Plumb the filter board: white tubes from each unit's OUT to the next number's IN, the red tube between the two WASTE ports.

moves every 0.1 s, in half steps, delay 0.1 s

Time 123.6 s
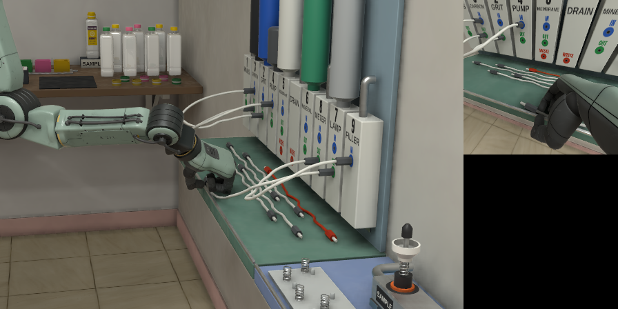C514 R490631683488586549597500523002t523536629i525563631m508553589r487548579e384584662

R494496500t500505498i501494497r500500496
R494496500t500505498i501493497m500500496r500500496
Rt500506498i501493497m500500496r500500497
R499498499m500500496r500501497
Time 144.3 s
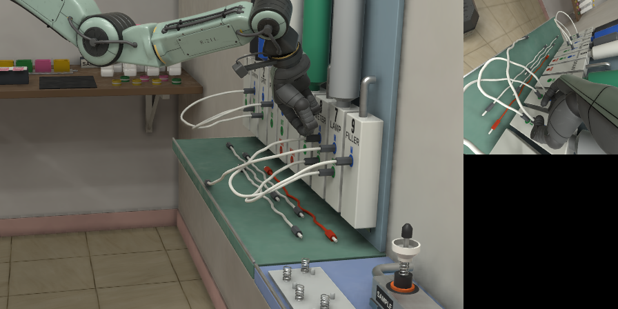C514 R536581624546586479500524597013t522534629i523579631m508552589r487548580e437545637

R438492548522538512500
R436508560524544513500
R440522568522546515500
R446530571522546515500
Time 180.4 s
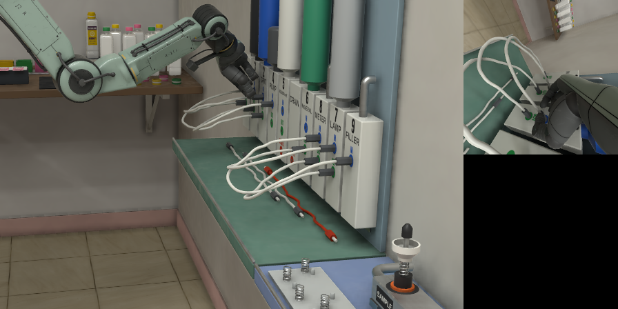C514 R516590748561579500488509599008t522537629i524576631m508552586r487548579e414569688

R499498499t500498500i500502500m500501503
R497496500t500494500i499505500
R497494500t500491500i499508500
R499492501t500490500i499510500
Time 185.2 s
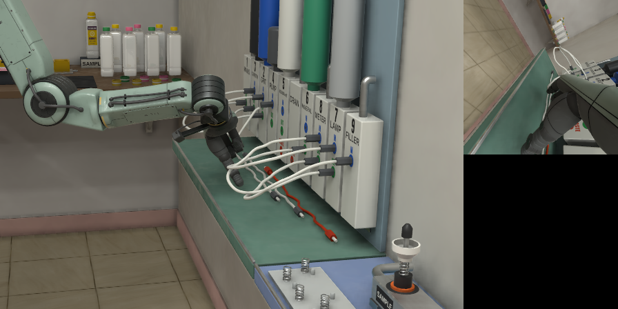C514 R500621689540591514484492598090t520487648i514640641m508552589r487548579e402577661

R502500496500500500500i515459514 B500500500
Ri515456515
Ri514464511
hold
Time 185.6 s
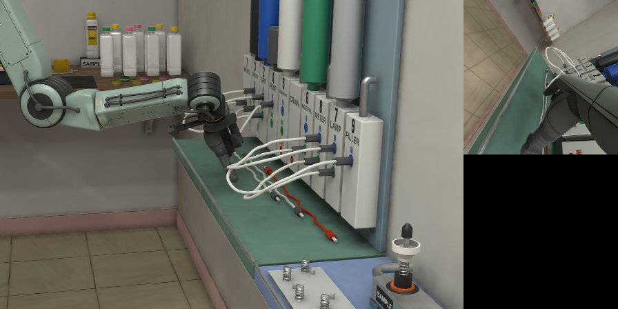C514 R502619690539591515489488599084t520487648i519628647m508552589r487548579e403577662

R486518485492488497500
R488518484
hold
R488516484
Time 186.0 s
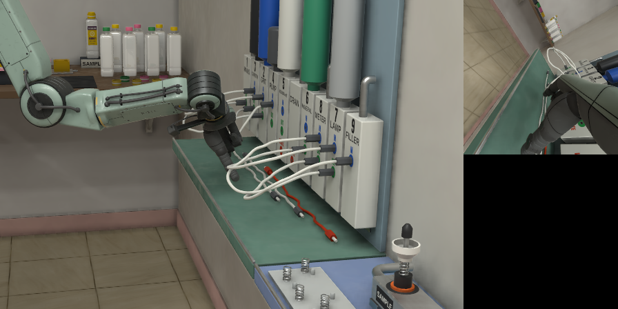C514 R502618691540590515488489599082t520487648i520625648m508552589r487548579e403577662

R488516487
R489516488
R489516488
R490516487
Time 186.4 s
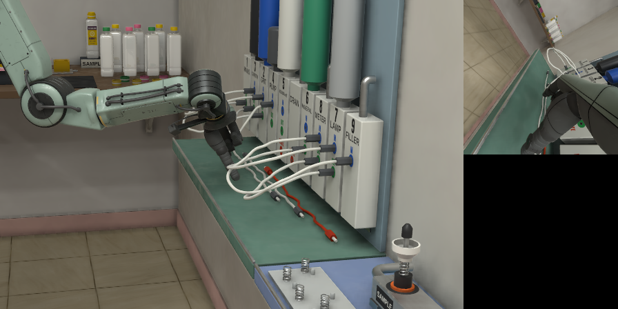C514 R502618691540590515487489599081t520487648i521623649m508552589r487548579e403577662

R490514487i509476505
R489514488i509477505
R489514488i508479505
Ri508481504
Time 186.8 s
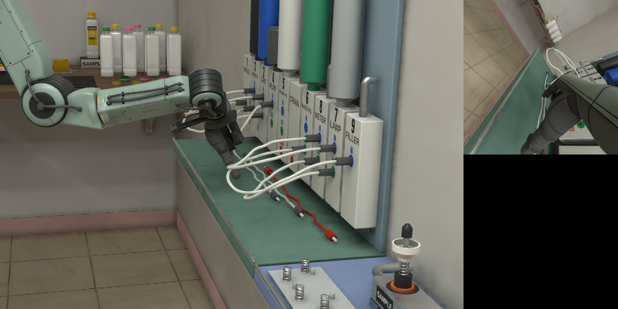C514 R503617692540590515487489599079t520487648i522620650m508552589r487548579e404577662

Ri507483504
R489514488i507484504
R487506495i507485504
R487494507i507485504
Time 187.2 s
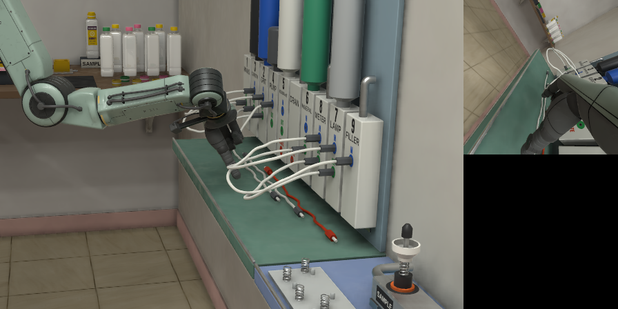C514 R502617692540590515486490599080t520487648i522620650m508552589r487548579e404577662

R487478524i506486504
R488464539i505490503
R490454548i502496501
R493446551i499503499
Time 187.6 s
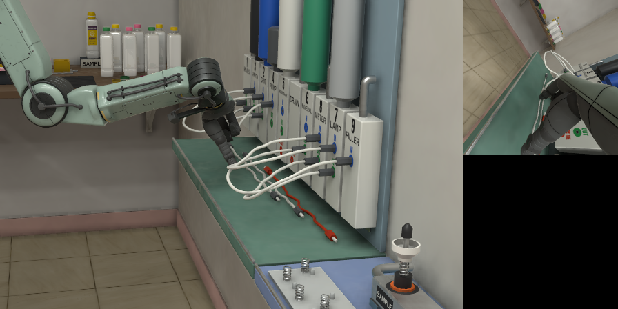C514 R500611698539591514485491598074t520487648i528609653m508552589r487548579e403577665

R494442549i498507498
R493442539i496510498
R495440527i495514496
R495438518i494513496
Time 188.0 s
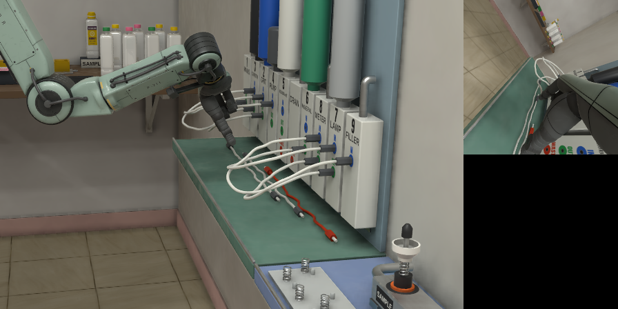C514 R499597708540591514484492598078t520487648i525617651m508552589r487548579e406576668

R498440513i494510496
R498448507i495506497
R500460506i496504498
R498476504i497502499
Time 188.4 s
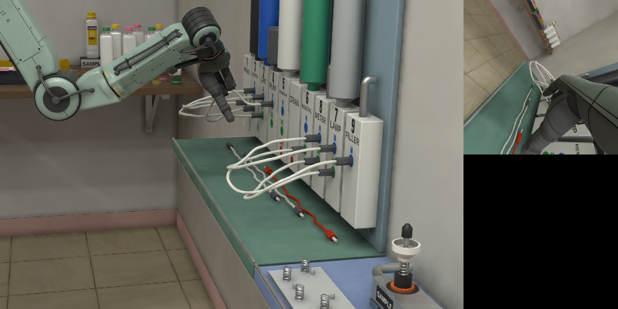C514 R498586710540591514483492598083t520487648i520627648m508552589r487548579e409574669

R499490501
Ri499499500
Ri499499500
Ri500499500
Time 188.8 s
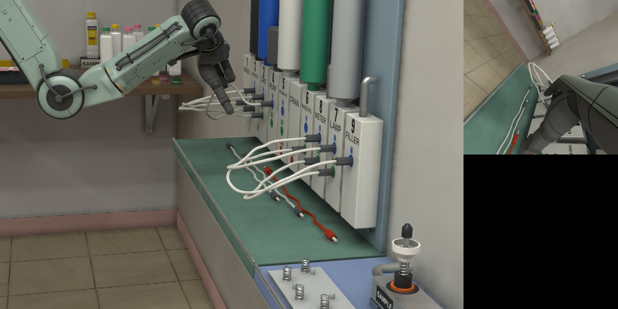C514 R498584710540591514483492598082t520487648i519625648m508552589r487548579e410574669

hold
Ri500499500
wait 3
Ri500499500
Ri500498501
Ri500496501
Ri500495501
Ri500495501
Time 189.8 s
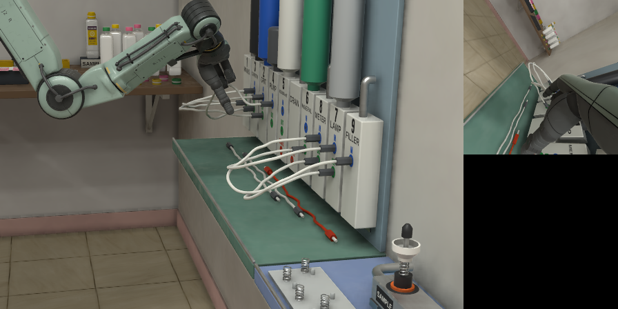C514 R498584710540591514483492598079t520487648i520620649m508552589r487548579e410574669

Ri500496501
Ri500496501
Ri500497501
Ri500497501
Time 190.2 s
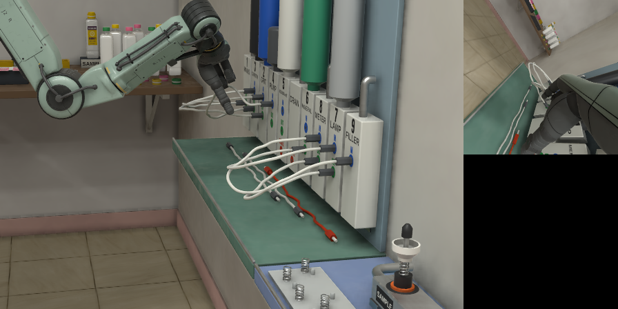C514 R498584710540591514483492598077t520487648i521616651m508552589r487548579e410574669

hold
Ri499498500
Ri499500500
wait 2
Ri499501499
Ri499502499
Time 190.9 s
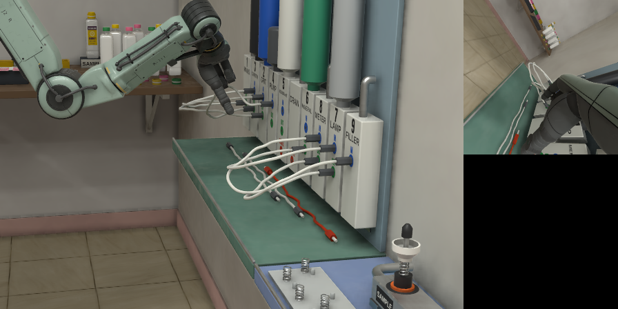C514 R498584710540591514483492598077t520487648i520614651m508552589r487548579e410574669

hold
Ri499502500
hold
Ri499500500
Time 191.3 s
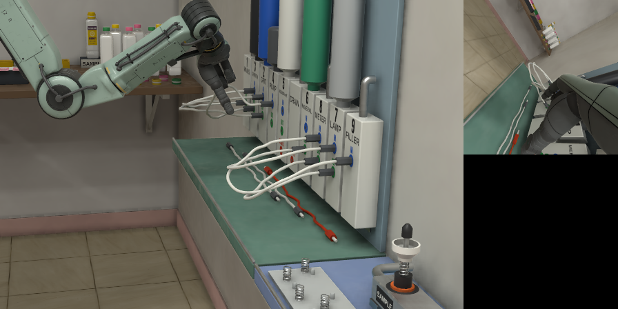C514 R498584710540591514483492598078t520487648i520617651m508552589r487548579e410574669

hold
Ri499501499
Ri499502499
hold
hold
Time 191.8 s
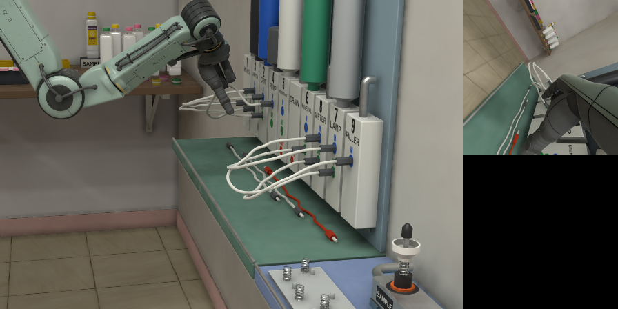C514 R498584710540591514483492598077t520487648i520615650m508552589r487548579e410574669

hold
hold
Ri500499500
hold
hold
Ri500499500
Ri499499500
Ri499499500
Ri499499500
Ri500498501
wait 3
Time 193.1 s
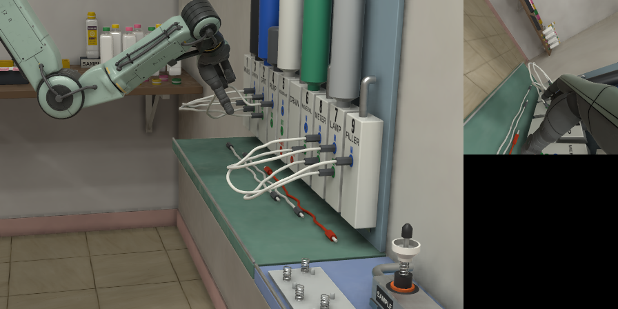C514 R498584710540591514483492598076t520487648i520614651m508552589r487548579e410574669

Ri499501499
Ri499502499
Ri499503499
Ri499503499
hold
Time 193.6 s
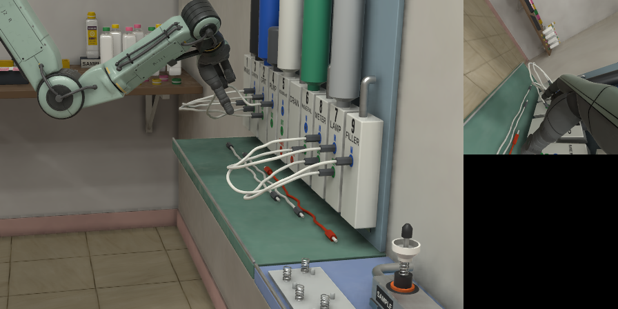C514 R498584710540591514483492598078t520487648i520617650m508552589r487548579e410574669

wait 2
Ri500499500
hold
Ri500498501
hold
Ri499498500
Ri499499500
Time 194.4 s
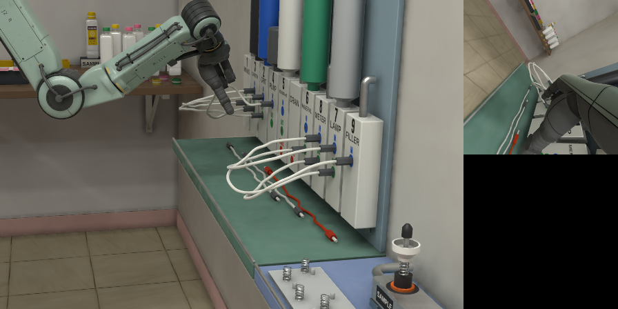C514 R498584710540591514483492598077t520487648i520614651m508552589r487548579e410574669

Ri499501500
hold
Ri500501499
Ri500502499
Ri500504499
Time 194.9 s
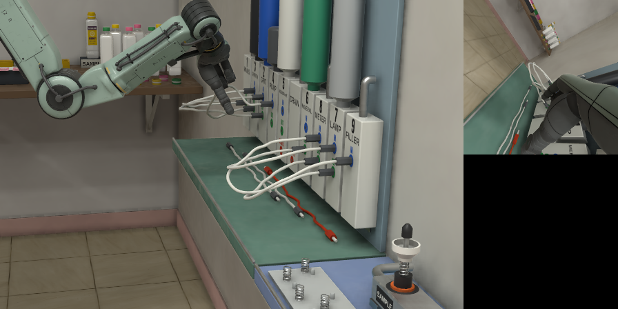C514 R498584710540591514483492598077t520487648i520615651m508552589r487548579e410574669

Ri499503499
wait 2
Ri499500500
Ri499499500
R501498507
R502498514i499499500
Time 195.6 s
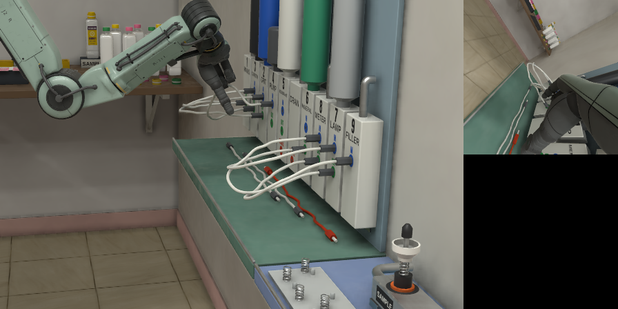C514 R498584711540591514483492598078t520487648i520617650m508552589r487548579e410574669

R506496530500500497500
R509492544502500496500i500499500
R511490555502500496500i500499500
R512488563502500493500i500499500
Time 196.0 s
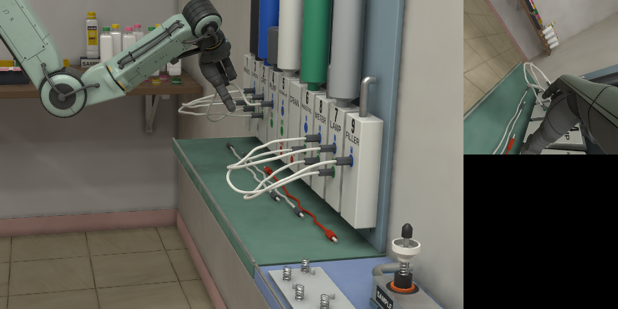C514 R500583720542590515483492598077t520487648i520615650m508552589r487548579e411573673

R512488565502502493500
R511490564503502494500i500499500
R510490560503500494500
R507490554i500506499
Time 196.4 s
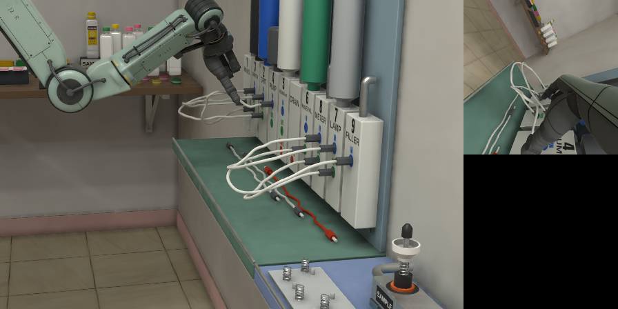C514 R502580732545588515483491598077t520487648i520615650m508552589r487548579e413571679

R504492545502500496500i500510498
R503496535
R502498526i500504499
R499496520
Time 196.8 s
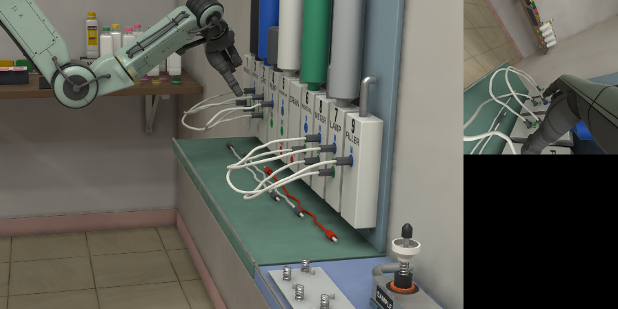C514 R503579741547587516483492598081t520487648i520624649m508552589r487548579e414570683

R500498517
R500498517
R500498517
R501498516
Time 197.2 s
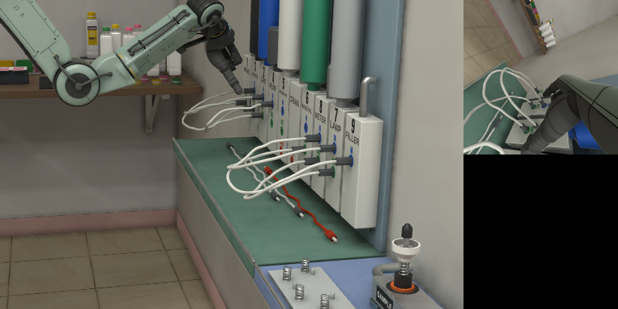C514 R503579746547587516483491598082t520487648i520625648m508552589r487548579e414570684

R501500513
R501500507
R500500503
hold
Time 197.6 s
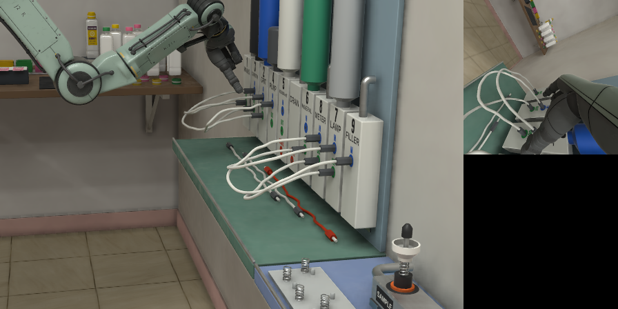C514 R503579748547587516483491598082t520487648i520625648m508552589r487548579e414569685

hold
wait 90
R500498494
R500498486501498499500
R502500465504496499500
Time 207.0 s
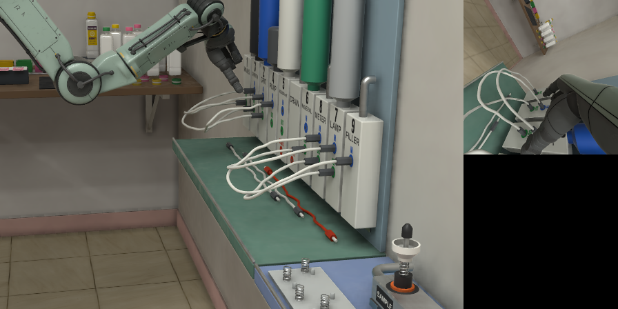C514 R503578746548586517482491598082t520487648i520625648m508552589r487548579e414570684

R504504441509496497500
R509508414514494498500
R511514396518492499500
R513520389518492499500
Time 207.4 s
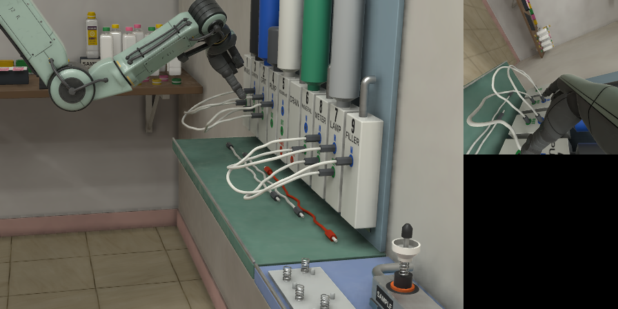C514 R505580726548583529477480595082t520487648i520625648m508552589r487548579e412572674

R516526392516492499500
R517534396513492499500
R520544402506492500500
R525560419496498498500
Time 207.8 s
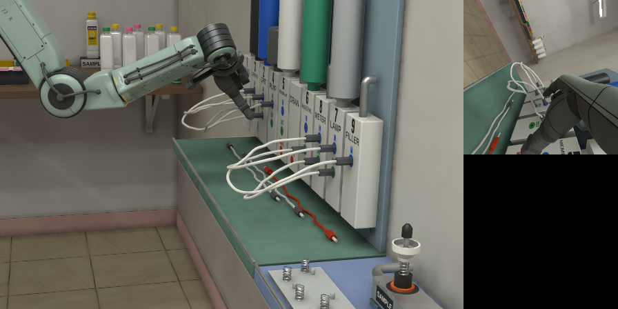C514 R509587707546580539471472592082t520487648i520625648m508552589r487548579e413572663

R530576441484502498500
R535592470476506498500
R537598493473508498500
R537600501473510498500
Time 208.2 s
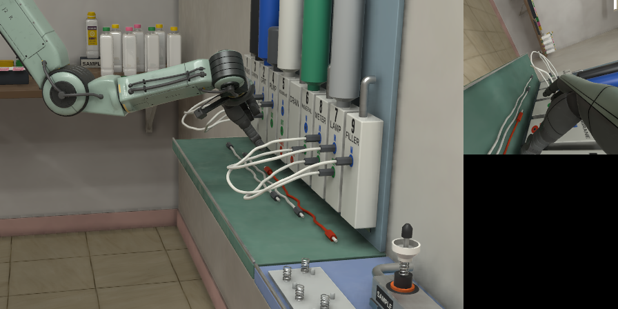C514 R517609698549584524475488596082t520487648i520625648m508552589r487548579e416570662

R534594504475510496500
R523576503483506497500
R510556502
R503534503
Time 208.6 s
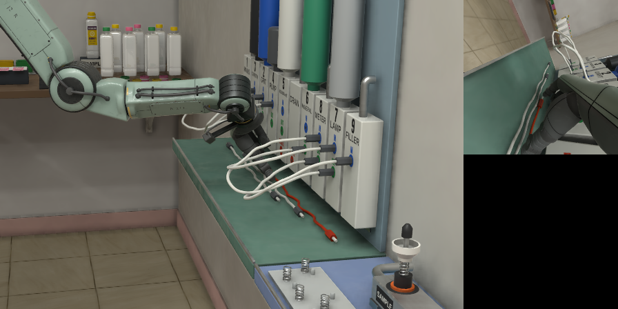C514 R521625697550585514478497598082t520487648i520625648m508552589r487548579e418569664

R500518503499500499500
R497506500
R492504497499500501500
R478502491498500504500
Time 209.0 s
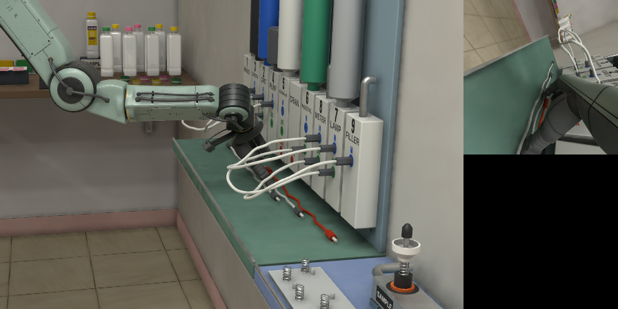C514 R520627697550586513478498597082t520487648i520625648m508552589r487548579e417569664

R464502482498500507500
R450502476498500510500
R444500473498500510500
R443500472498500510500
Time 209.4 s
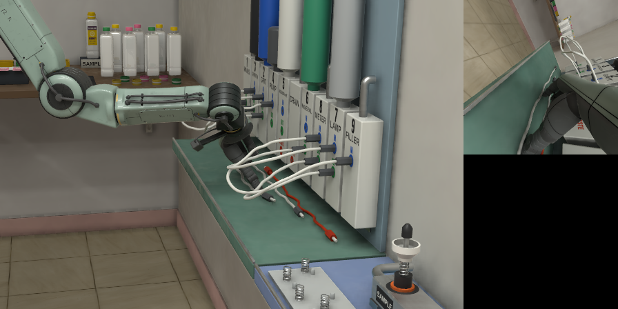C514 R509627692545589512478498598082t520487648i520625648m508552589r487548579e410574663

R440500471498500510500
R440500471497500511500
R443500472495500510500t500499500
R453494476497500508500
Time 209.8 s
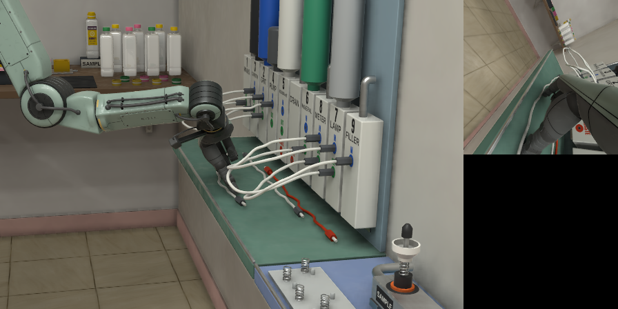C514 R496627685539592510478498598083t519487647i520625648m508552589r487548579e401578662

R469486482
R507478493
R547476500502500496500
R576484502503500489500
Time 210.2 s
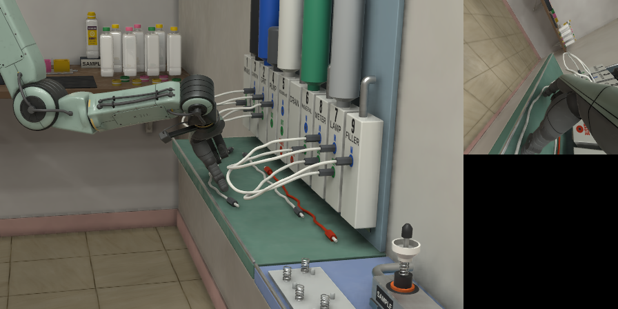C514 R500622684540591511478498598083t520487647i520625648m508552589r487548579e402577661

R592498501505500485500
R596500500503500483500
R596500500503500483500
R586506501503500483500
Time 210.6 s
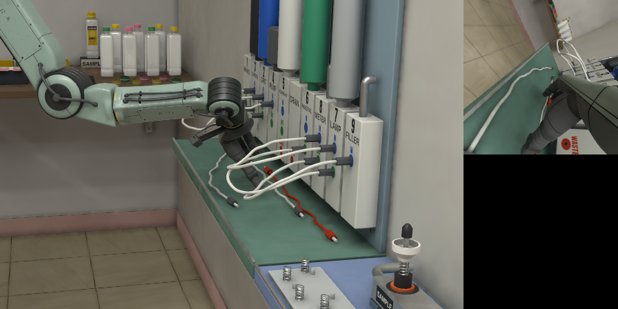C514 R519622684549586513478497597083t520487647i520625648m508552589r487548579e417569659

R571514499503500486500
R538520500
R506522497
R476516492497502503500
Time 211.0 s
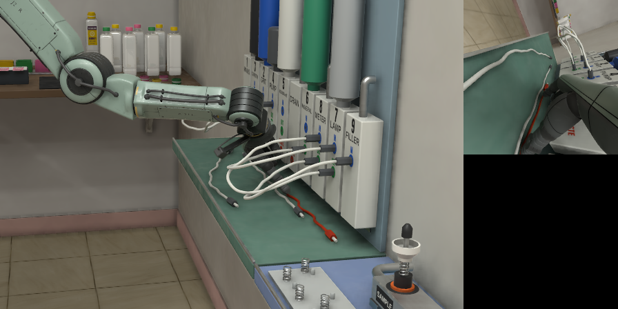C514 R528626684553583515477497597083t519486647i520625648m508552589r487548579e425563658

R458508485497502508500
R445504480497500511500
R440504477497500514500t503501500
R437502477498500516500
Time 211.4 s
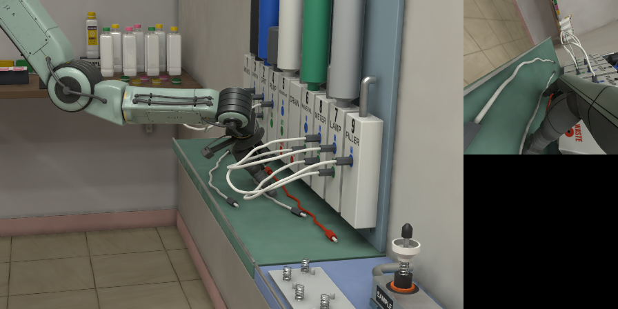C514 R517626680547587512478498598082t517487647i519625648m508552589r487548579e417569658

R434502477498500516500t504500501
R436502478497500514500
R441500479497500514500t504500500
R461490485t504500500i500501500
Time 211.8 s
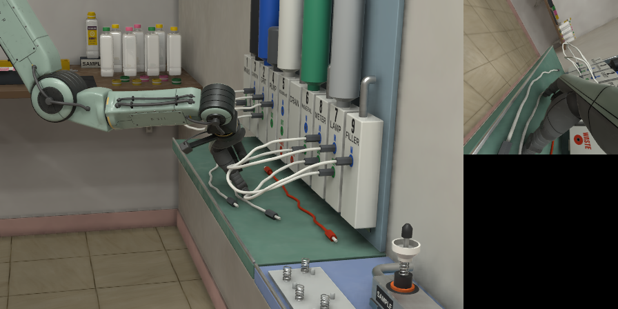C514 R502626674538592510478499598082t520488648i520625648m508552589r487548579e409574657

R483478494500500506500
R497478500t500499500
R503484500500500503500t498499500
R501492501t498500500i500501500
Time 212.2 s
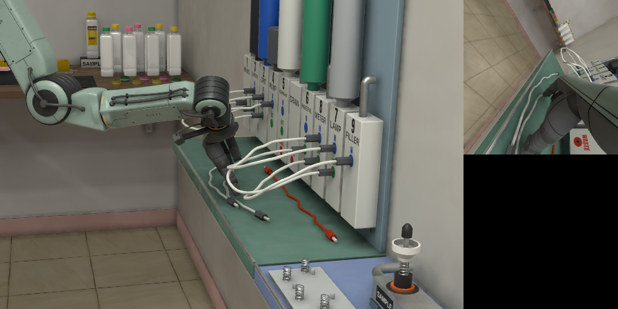C514 R502622674536593510478498598083t521486647i520624649m508552589r487548579e408574657

hold
R500500500
hold
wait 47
R510500505500500497500
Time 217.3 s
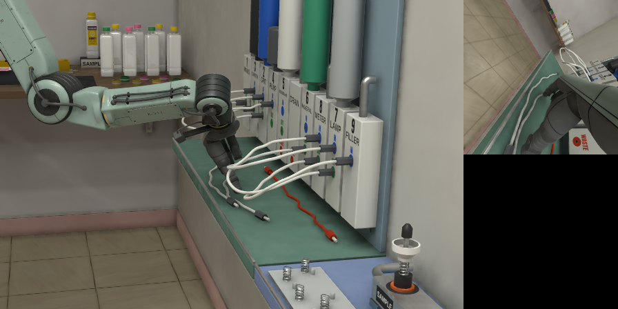C514 R502622674536593510478498598082t520487647i520625648m508552589r487548579e409574657

R521502510502500493500
R539504521503500486500
R559506530505500479500
R574508537506500475500
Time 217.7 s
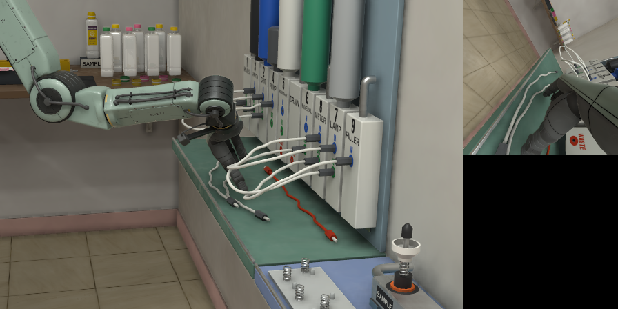C514 R508622678543590512478498598082t520487647i520625648m508552589r487548579e412572658

R581510542506500472500
R585508543507502469500
R578510539505502470500
R550514527503500483500
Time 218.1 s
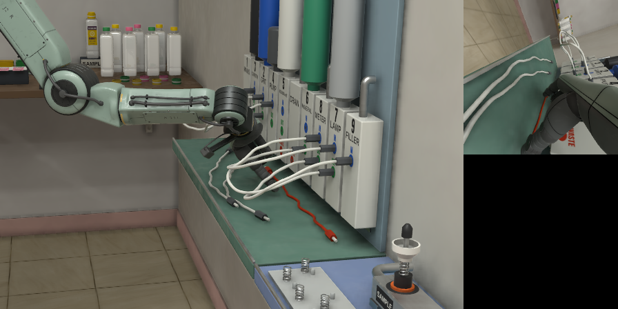C514 R529625688562577515478498598082t520487647i520625648m508552589r487548579e420567660

R519516512502500496500
R486510497498500510500
R461504488495500521500
R447502484494500525500
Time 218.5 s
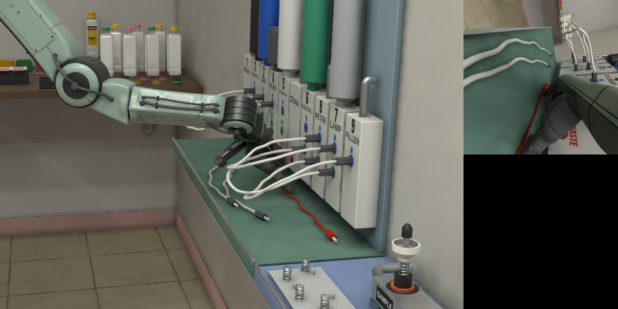C514 R529626688559579515478498598082t519487647i519625648m508552589r487548579e421566660

R444498484494500525500
R465488489497500517500
R492476497
R504476499500500500500
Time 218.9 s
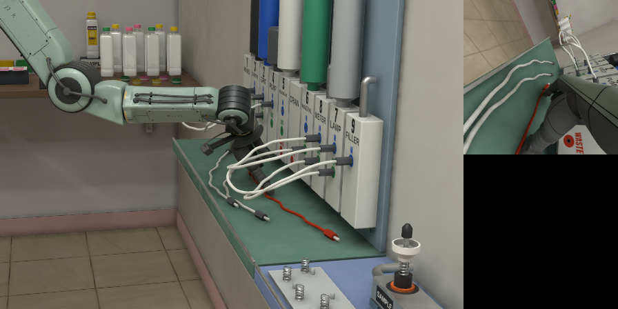C514 R520625686548587513478498598083t520487647i520625648m508552589r487548579e418568660

R504484502
hold
hold
hold
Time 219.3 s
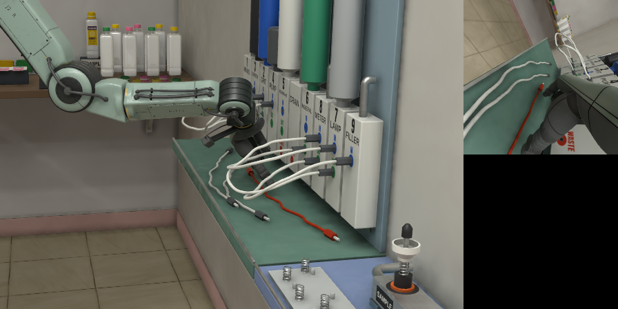C514 R520622686548587513478498598083t520487647i520625648m508552589r487548579e419568660

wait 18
R500498500501504501500t500505501i500494501
R500496500503508506500t500509501i500491502
R499490501504512507500t500511501i500489501
R498484504504516510500t500510500i500490500
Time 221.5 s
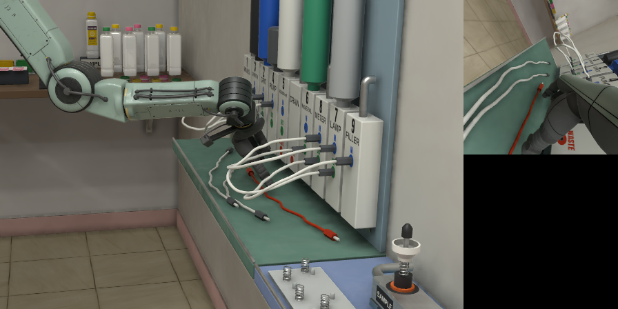C514 R520621686546588512484495599069t520496649i520616650m508552589r487548579e418568660

R497480508507522513500t500510500i500490500
R497476511508526514500t500510500i500490500
R494476514509528516500t500509498i500490495
R492480515511528517500t500510492i500490489
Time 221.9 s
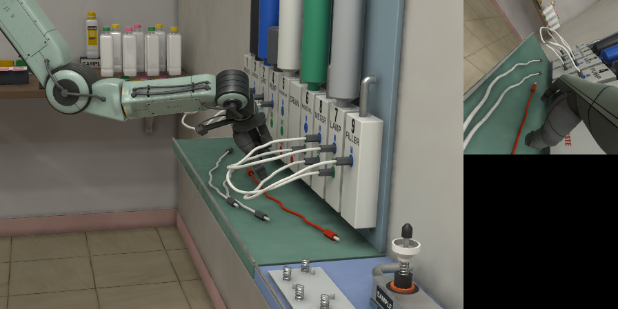C514 R519617688539592509501490599051t520507649i520603650m508552589r487548579e416570661

R494488514512528519500t501511485i501491485
R493496513512530519500t502510483i502491486
R494502511514530517500t502508488i502491492
R494506511514528517500t501508495i502491497
